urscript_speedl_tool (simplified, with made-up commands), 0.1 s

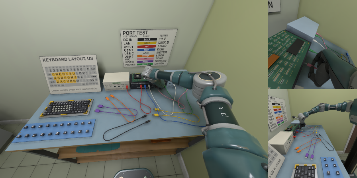R 198 531 538, 1 98 19, 100 0 -1, 0, tips 18 36 106, 19 54 108, 7 45 63, -10 43 56, -22 42 51. Base. Head -4 45. Camera 572, 0 71 70, 100 0 0

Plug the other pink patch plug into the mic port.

speedl(in_tool([0.017, -0.002, -0.002, 0.00, 0.00, 0.00]), a=5)
rq_move(254)
set_thumb([0.000, 0.000, 0.000])
set_index([0.000, 0.000, 0.000])
set_middle([0.000, 0.000, 0.000])
set_ring([0.000, 0.000, 0.000])
set_little([0.000, 0.000, 0.000])
set_base([0.000, 0.000, 0.00])
set_head([0.00, 0.00])
